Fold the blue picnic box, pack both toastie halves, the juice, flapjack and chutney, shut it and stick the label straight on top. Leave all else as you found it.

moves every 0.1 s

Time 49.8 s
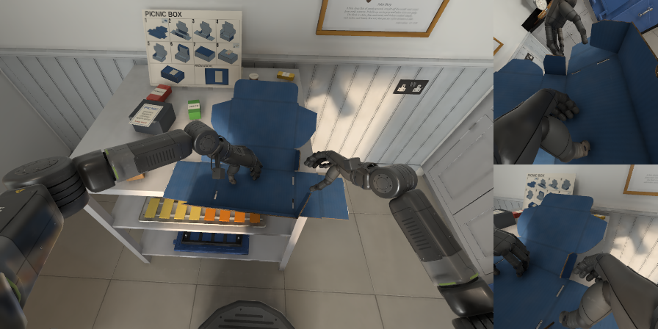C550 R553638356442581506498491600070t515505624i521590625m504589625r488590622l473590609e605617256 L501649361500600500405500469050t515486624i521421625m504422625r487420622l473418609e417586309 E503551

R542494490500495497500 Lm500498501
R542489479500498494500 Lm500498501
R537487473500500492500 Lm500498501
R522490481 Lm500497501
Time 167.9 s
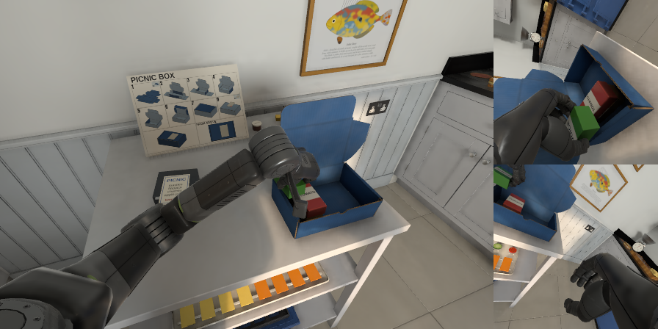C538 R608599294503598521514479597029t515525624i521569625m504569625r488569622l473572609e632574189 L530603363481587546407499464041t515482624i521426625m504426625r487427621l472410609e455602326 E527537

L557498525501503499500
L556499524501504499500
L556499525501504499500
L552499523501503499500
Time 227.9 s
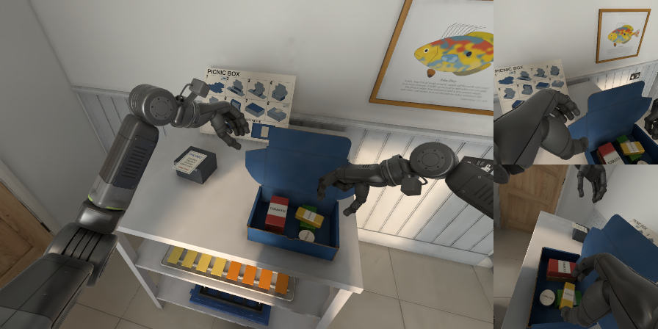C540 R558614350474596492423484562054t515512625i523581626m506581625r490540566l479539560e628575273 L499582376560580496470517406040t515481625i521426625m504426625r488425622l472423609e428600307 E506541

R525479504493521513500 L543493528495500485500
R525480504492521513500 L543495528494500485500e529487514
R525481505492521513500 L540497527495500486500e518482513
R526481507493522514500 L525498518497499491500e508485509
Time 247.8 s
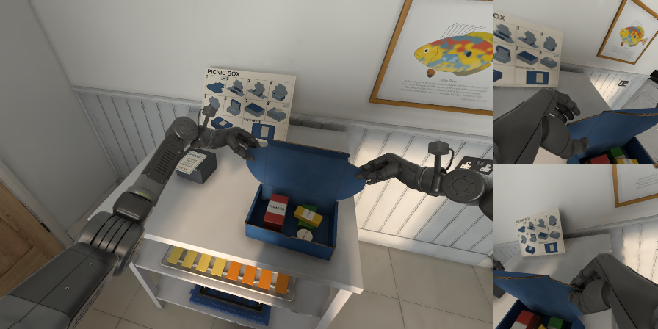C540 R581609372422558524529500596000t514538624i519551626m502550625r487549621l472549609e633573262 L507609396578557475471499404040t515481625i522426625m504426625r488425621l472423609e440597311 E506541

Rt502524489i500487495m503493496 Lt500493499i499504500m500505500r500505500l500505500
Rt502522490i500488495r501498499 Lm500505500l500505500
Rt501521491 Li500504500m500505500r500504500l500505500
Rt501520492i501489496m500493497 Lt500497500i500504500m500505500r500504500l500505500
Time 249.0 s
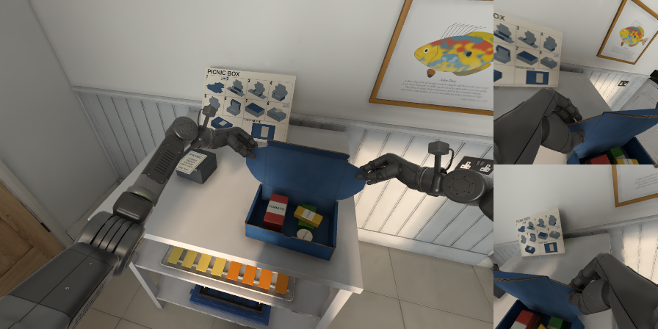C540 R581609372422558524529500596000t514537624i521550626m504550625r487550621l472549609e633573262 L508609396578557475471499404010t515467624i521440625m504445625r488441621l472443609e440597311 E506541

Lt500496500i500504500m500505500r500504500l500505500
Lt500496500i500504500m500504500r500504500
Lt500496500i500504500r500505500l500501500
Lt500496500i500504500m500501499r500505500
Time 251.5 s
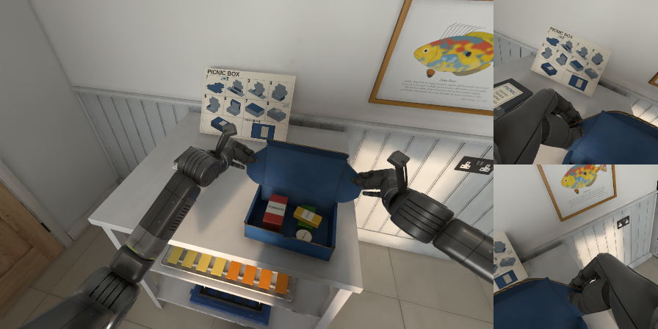C540 R577609366456558569584500554000t514538624i521551626m504551625r487550622l472549609e628590261 L508609388576557531537500407000t515461624i521447625m504449625r488451622l472451609e438618293 E506541

R482499496500520500500 L510499488500479500500e518506496
R481499497500520501500 L512499488500480500500e521503499
R480499498500520501500i499490497 L514499489500481500500e522500501
R479499500500521500500 L515499489499481499500e524497504
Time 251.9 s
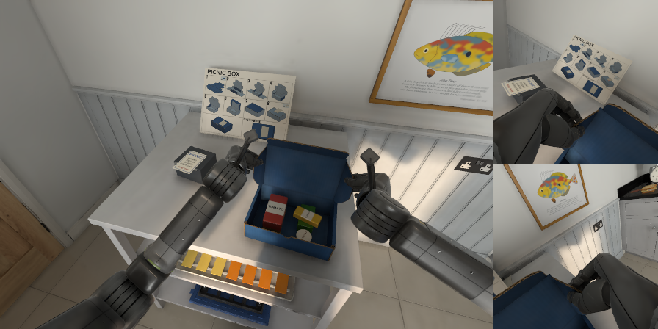C540 R572608365476557579596500529000t515538624i521553626m504550625r487549621l472549609e617599271 L511608385564557551562500421000t516461624i521446625m504449625r488453621l472451609e445619292 E506541

R479501496499516500500 L511502485500485499500i499510496m500507497e514498503
R482506487499508500500 L504506479e495500500
R486510479 L498510474t500485494i500509496e480502497
R487514475 L495514473499502500500e477504493
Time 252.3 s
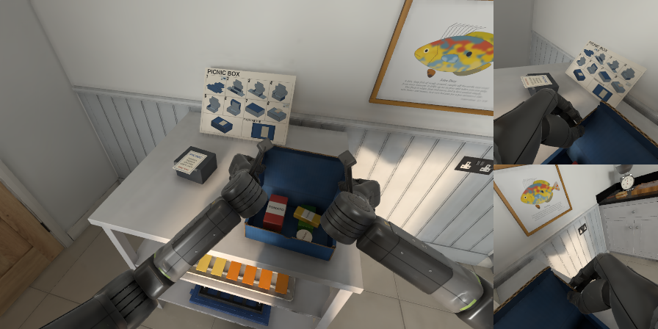C540 R568609362489557581599500513000t515539624i521554627m504551626r487549621l472549609e609603275 L512609380557556560572501431000t516460624i520445626m503448626r488453621l472451609e445619291 E506541

R488517475 L494517474e481507488
R488520477 L495520476
R489523480e495518482 L496523479
R490525482e491523478 L497525481t499486495i499509497m501509495r499500500
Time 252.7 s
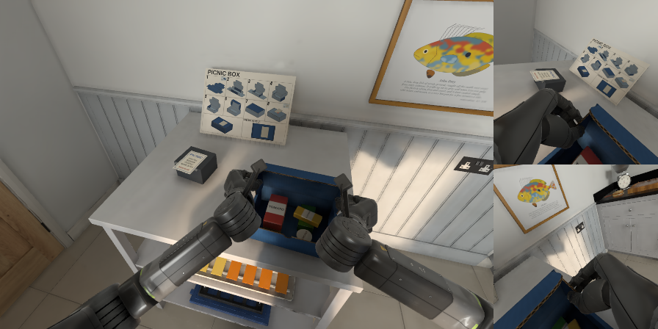C540 R565616353489556582599499514000t515539624i521555627m504552626r487549621l472549609e609608271 L509616370557556560572501431000t516460624i521444625m503448626r488453621l472451609e438623287 E506541

R491527484e490524475 L497527484
R491529486e490522475 L497528486
R493525490e491518479 L498524489i499510496r500501500
R495516495
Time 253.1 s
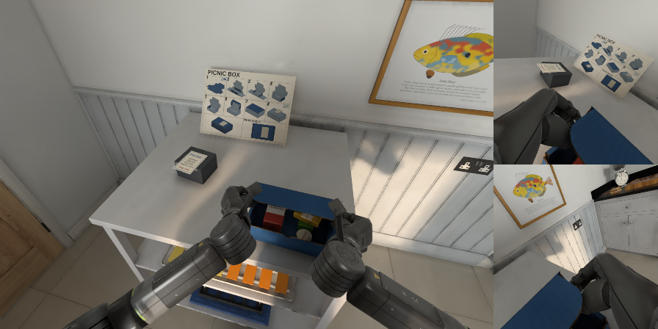C540 R563625347489557582599499514000t515539624i521555627m504552626r487549621l472549609e605616262 L507625364558556560572501430000t516461624i521445625m503448626r487453621l472451609e435626280 E506541

L502506499
hold
hold
Rt500509497i500493498m500496498
Rt501500500i500499500m500499500
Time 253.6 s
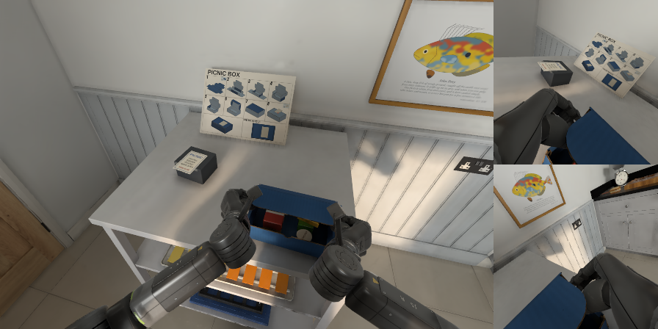C540 R562626346489556582599499514000t515538624i522555627m504552626r487549621l472549609e604617261 L507626363557556560572501430000t515461624i521445625m503448626r487454621l472451609e434626279 E506541

Rt500499500i500501500m500501500r500501500l500501500
Rt499499500i499501500m500502500r500502500l500502500
Rt499498500i499502500m500503500r500503500l500503500
Rt499498499i500504500m500503500r500504500l500504500
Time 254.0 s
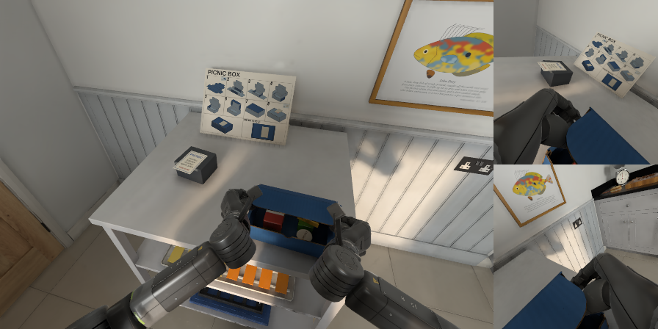C540 R562626346488557581599500514005t515536624i521557627m504554626r487551621l472551609e605617261 L507626363558556560572501430000t516461624i521445625m503448626r487454621l472451609e434626279 E506541

Rt500491499i500512498m500510499r500511500l500510500
Rt500488500i500513498m500510500r500512500l500513500
Rt500488500i500512495m500508499r500510501l500510500
Rt500492500i500502499m500503500l500507500
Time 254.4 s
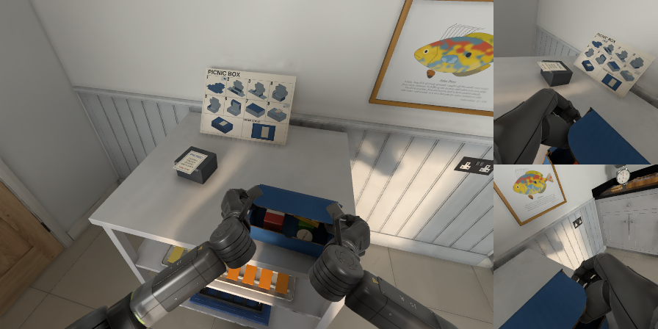C540 R562626346488557581599500515028t515524624i521570624m504564625r487564622l472564609e605617261 L508626363558556560572500430000t516461624i521445625m503448626r487454621l472451609e435626279 E506541

R500500498i500497501
R499500495i500495501e498504495 Lt499485494r501501500
R497500489t500502501e495509489
R495499482t500505501i500498500e492513482
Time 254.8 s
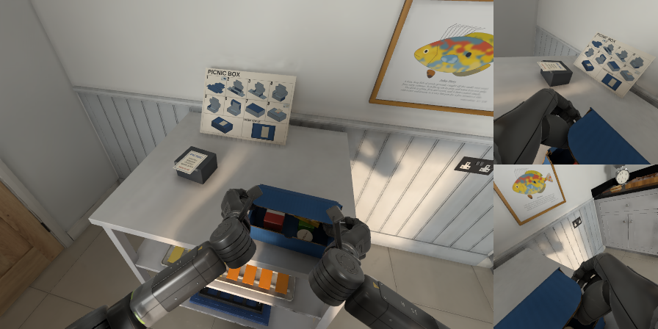C540 R561626343488558581599500515028t515522624i521565625m504565626r487565622l472566609e604618259 L508626363558556560572500430000t516461624i521445625m503449625r488454621l472451609e435626279 E506541

R499499476499498501500t500507500e497511474
R508498476497494502500t500506500e512501470
R520497477494490503500e532486469
R529496479492487504500e548469469 Lt498485494m502509495
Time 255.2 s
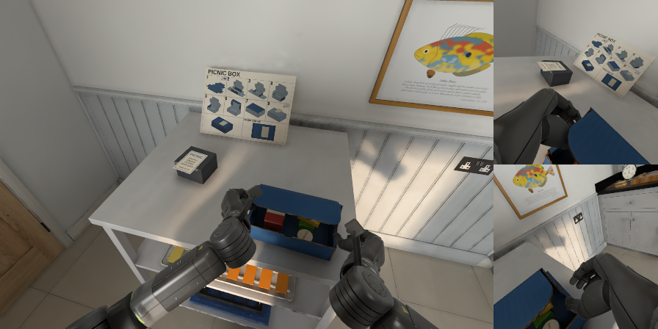C540 R565626334479562576597504524021t515529624i521564625m504565626r487565622l472566609e608619248 L508626363558556560572500430000t516461624i521445625m503448625r488454621l472451609e435626279 E506541

R526495483492489504500
R514497491496493503500
hold
L499502501499501500500
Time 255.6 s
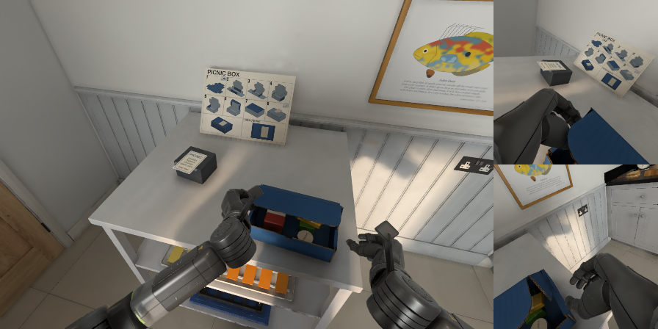C540 R570625330470565570594509532020t515529624i521564625m504565626r487565622l472566609e619610241 L508626363558556559571500430000t516462624i521446625m505448625r488454621l472451609e434626279 E506541

hold
hold
hold
R500499501 Li500507498m499509495
R500500501
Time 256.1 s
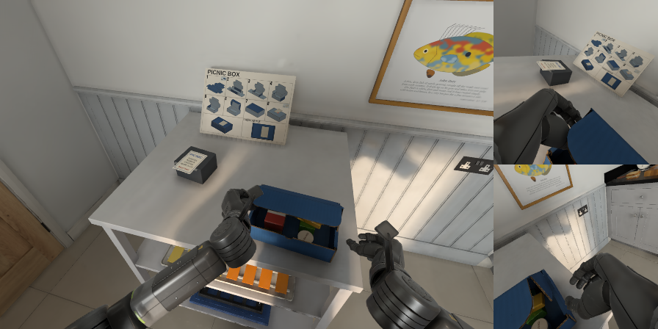C540 R570625331470565570594509532020t515529624i521564625m504565626r487565622l472566609e619610242 L508626363558556559571500430000t516462624i521446625m504449625r488454621l472451609e434626279 E506541

R500500501
hold
hold
R510482510494492503500t500495500i500506500m500505500r500506500l500506500
R519465520489484505500t500489500i500511500m500511500r500511500l500511500
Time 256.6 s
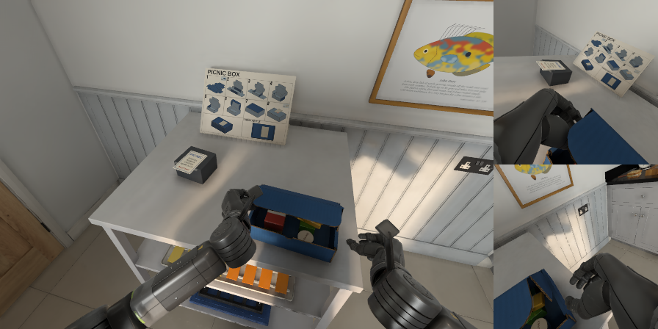C540 R570625331470565570594509532020t515529624i521564626m504565626r487565622l472567609e621608242 L508626363558556559571500430000t516462624i521446625m503450625r488454621l472451609e434626279 E506541

R520455531486480507500t500484500i500516500m500515500r500514500l500515500
R513460537486479508500t500483500i500517500m500517500r500516500l500517500
R500469545486478509500t500482500i500517500m500517500r500518500l501514499
R488482549486478509500t500482500i500517500m500517500r500518499l501512497
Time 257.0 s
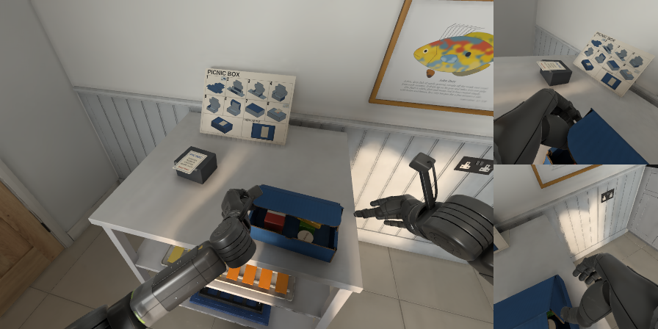C540 R576610345445572542579528555063t515508625i521586626m504586626r487586622l472589609e629594253 L508626363558556559571500430000t516462624i521446625m503450625r488454621l472451609e434626279 E506541

R477495550486478508500t500482499i500516500m500517500r500517499l501510496
R471507547486479508500t500486498i500511499m500515499r500514500l499513494
R467515544487479508500i500508498r500509500
R464520542487479508500i500504499
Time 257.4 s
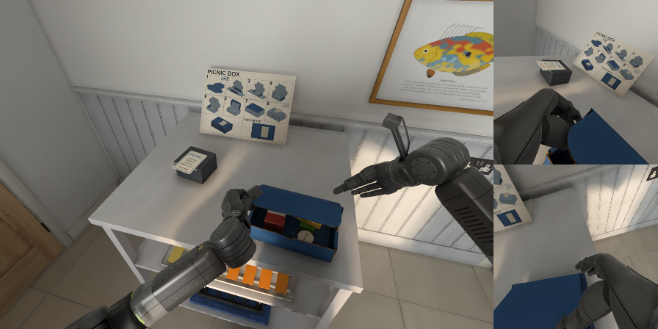C540 R565610362429570510556548568096t515489623i521603625m504605625r487606622l472603603e618595274 L508626363558556559571500430000t516462624i521446625m503450625r488454621l472451609e434626279 E506541

R462524539486479507500
R462527536486479507500
R466528529489483506500
R472528520491486505500
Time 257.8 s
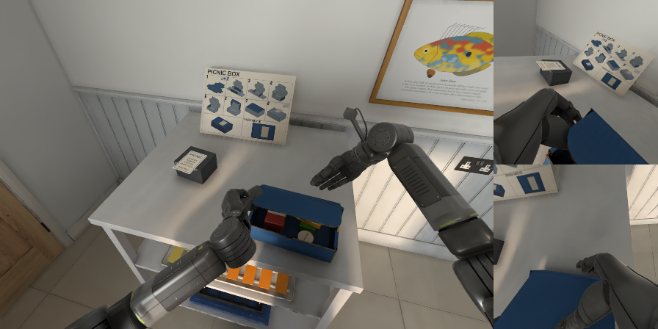C540 R551619375424560477530565570096t515488623i521606624m504607625r487607622l472604602e599592294 L508626363558556559571500430000t516462624i521446625m503450624r488454621l472451609e434626279 E506541

R482526507495492502500
R491523496498497500500
R496519491
R497514491
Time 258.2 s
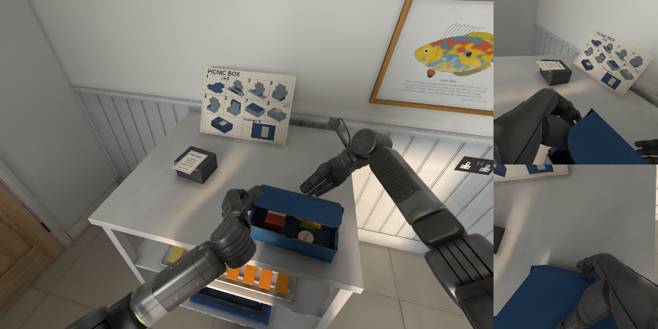C540 R546628376424557468523569569096t515488623i521606624m504607625r487607622l472604602e593593296 L508626363558556559571500430000t516462624i521446625m503450625r488454621l472451609e435626279 E506541

hold
R499502498
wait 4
Lt498483494r500501499
hold
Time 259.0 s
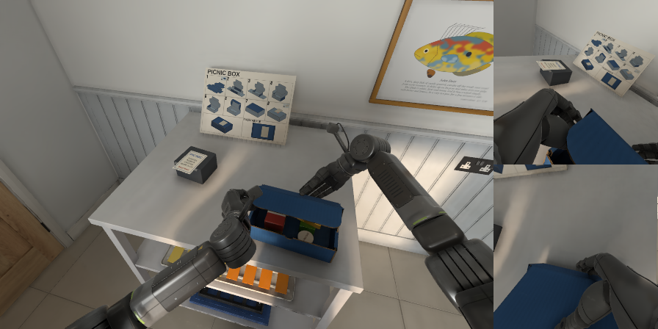C540 R546630375424557468524569568096t516487623i521606624m504607625r487607622l472604602e593594296 L508626363558556559571500430000t515462624i521446625m503450625r488455620l472451609e434626279 E506541

Rt499501500
hold
hold
Rt499502500
hold
Rt499503500
Rt499504501
R499500499t499504501
Rt499505501
Rt498505501
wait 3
Lt499491497i499504498m501503498
Rt497503501 Lt501500500i500501500m500501500
Lt500501500i500499500m500499500r500499500l500499500
Lt500501500i500498500m500498500r500498500l500498500
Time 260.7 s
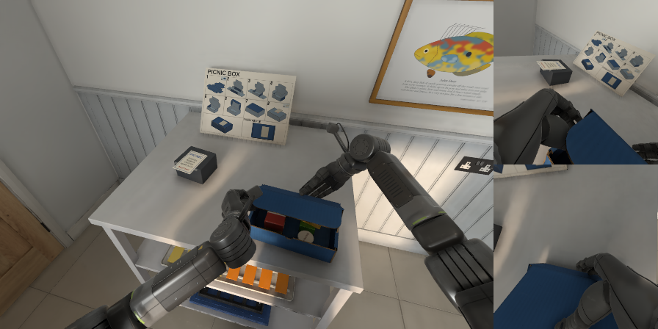C540 R546630375424557468524569568096t516489623i521606624m504607625r487607622l472604602e593594296 L508626363558557559571500430002t516464625i521446625m503450625r488455620l472451609e434626279 E506541

Rt497503500 Lt499501500i500497500m500497500r500497500l500497500
Lt500502500i500497500m500497500r500496500l500496500
Lt499508499i500492500m500488500r500489501l500490500
Lt500508499i500492500m500488500r500485501l500487500
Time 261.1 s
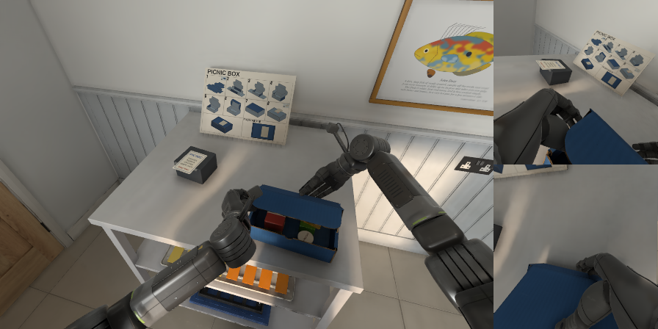C540 R546630375424557468524569568096t516490623i521606624m504607625r487607622l472604602e593594295 L508627363558557558571500429010t515467625i521441625m503444625r488449620l472445609e434626279 E506541

Lt500505500m500491501l500490500
Lr499491501l500492500
Rt497503501 L498499497
Rt497502500 L497499494t500499500m501499500
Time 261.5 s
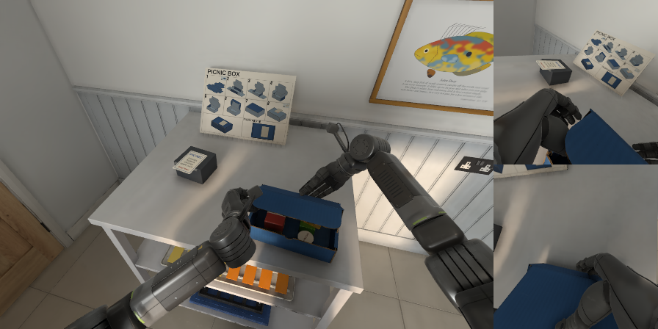C540 R546630375424557468524569568096t515490623i521606624m504607625r487607622l472604602e593594295 L508627363558557558571500429022t515472624i521435625m503435625r487435622l472433609e434626278 E506541

L494499487
Rt497503500 L492499480
Rt497504501 L483498480501502503500
L471497486504507507500e460492492
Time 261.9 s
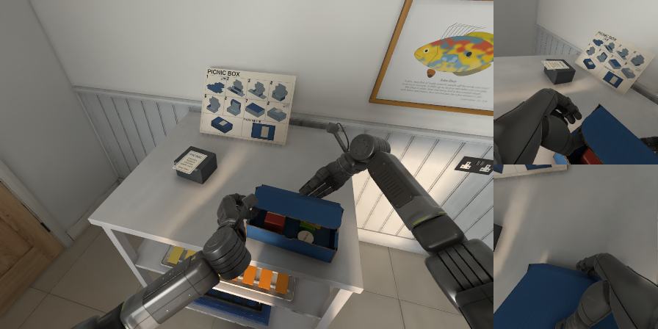C540 R546630375424557468524569568096t515490623i521606624m504607625r487607622l472604602e593594295 L506627358558557558571500429022t515472624i521435625m504434625r487434622l472432609e430627274 E506541

Rt497503501 L465494489508511512500e447484494
L470491485510514515500
L485487476511515516500
Rt497502500 L501484468511516517500
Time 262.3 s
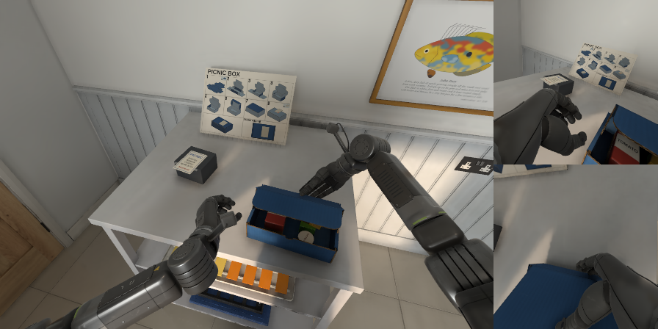C540 R546631375424557468524569568096t515490623i521606624m504607625r487607622l472604602e594594295 L494624351556561555555522419022t515472624i521435625m504434625r487434622l472432609e412621271 E506541

L513482465511516517500
Rt498502500 L520479465511516517500e492492507
L524478471511516516500
L529476478511516517500
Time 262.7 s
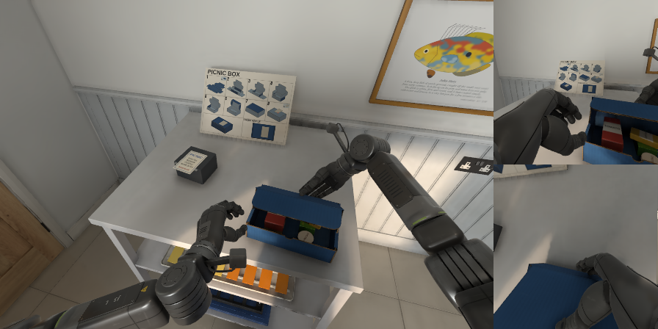C540 R546631375424557468524569568096t515491623i521606624m504607625r487607622l472604602e593594296 L501616338553566553529545415022t515472624i521435625m504434625r487434622l472432609e408618273 E506541

L534477486511516517500
L537477492511516517500e521493533
L539479497511516517500e523489537
L540481502510516517500e524485538
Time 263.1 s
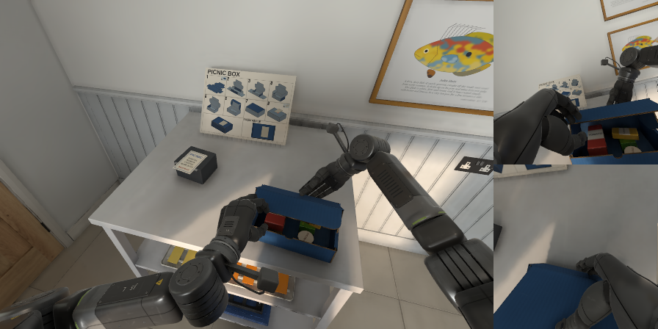C540 R546631375424557468524569568096t515490623i521606624m504607625r487607622l472604602e593594296 L513609334549570552502559419022t515472624i521435625m504434625r487434622l472432609e416615285 E506541

L540485506510516516500e524482536
L541487510511517516500e524479536
L532492509509513513500e518482528
L517495505505507507500
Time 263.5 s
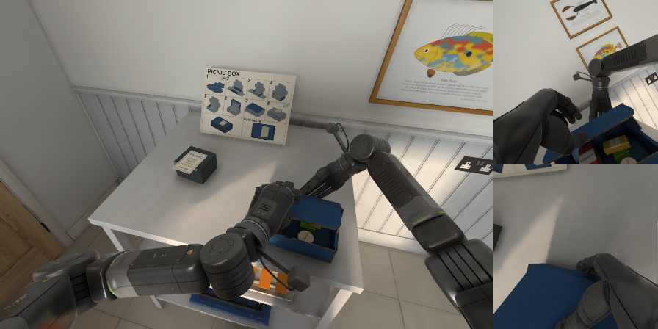C540 R546631375424557468524569568096t515490623i521606624m504607625r487607622l472604602e593594295 L530603338543574553469567432022t515472624i521435625m504434625r487434622l472432609e425608299 E506541

hold
hold
hold
hold
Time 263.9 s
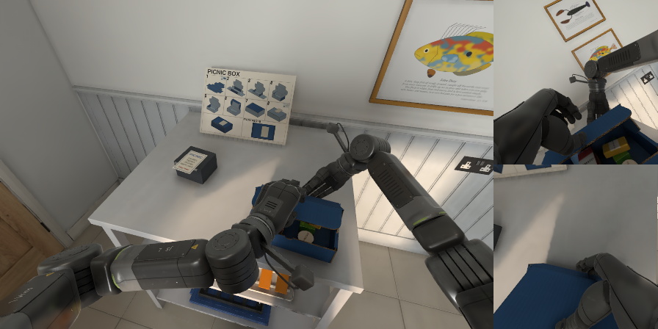C540 R546630375424557469524569568096t515491623i521606624m504607625r487607622l472604602e593594295 L531603338543574553466567434022t515472624i521435625m504434625r487434622l472432609e426607300 E506541

hold
hold
R499500498502500499500 L499508497t500501500i500498500m500499500r500499500l500499500
R499500497504500498500t498502500 L499516495501500499500t500507500i500493500m500494500r500493500l500493500
R498501496505500498500 L498521494t500511500i500489500m500490500r500489500l501489500
